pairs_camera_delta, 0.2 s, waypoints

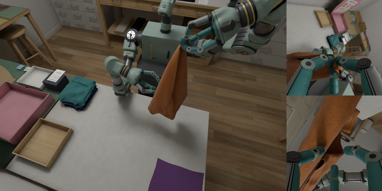R 59 -43 744, 89 46 4, 35 -72 60, 45, tips 0 -31 146, 27 15 146, -26 16 146. L 129 -162 466, -82 29 50, -57 -52 -64, 0, tips 0 9 143, 6 -3 143, -4 -4 141. Base. Camera 863, 0 -59 -81

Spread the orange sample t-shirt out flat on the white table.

R: position x=+18 y=+9 z=-6 rotation rx=+0.0 ry=+0.0 rz=+0.1 grip=-1 thumb thumb_x=+0 thumb_y=+0 thumb_z=+0 index index_x=+0 index_y=+0 index_z=+0 middle middle_x=+1 middle_y=+0 middle_z=+0 | L: position x=+0 y=+0 z=+0 grip=+23 thumb thumb_x=+0 thumb_y=-20 thumb_z=-14 index index_x=-27 index_y=+14 index_z=-24 middle middle_x=+24 middle_y=+15 middle_z=-23 | base forward=+0 left=+0 turn_left=+0.0
